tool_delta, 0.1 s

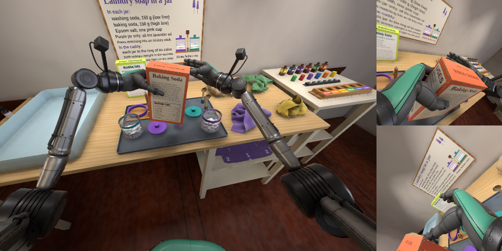R -13 196 529, -99 -10 8, 7 4 100, 96, tips 15 -12 123, 21 106 124, 4 106 125, -13 107 122, -28 104 102. L -98 234 441, 88 47 2, 3 -1 -100, 54, tips 14 -5 124, 21 -74 126, 4 -75 125, -13 -76 122, -28 -88 110. Base. Head 3 37. Camera 497, 0 70 72, 100 1 0

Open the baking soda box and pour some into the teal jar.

R506492499500500500500t500500500i500500500r500500500 L501501499500500500485t504469496i501517496m500510497r500504500l500499499 B500500500
